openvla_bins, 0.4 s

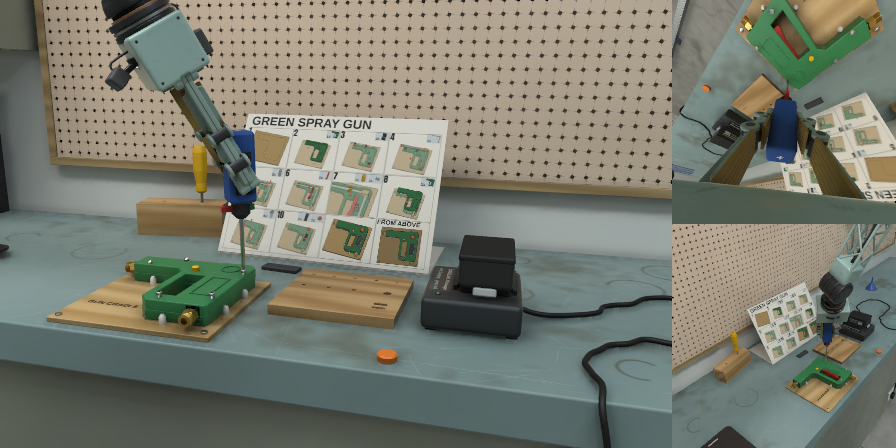R -149 -77 925, 45 79 41, -42 -22 88, 41. Camera 349, 1 -97 -24

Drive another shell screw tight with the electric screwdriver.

127 129 128 128 128 128 46
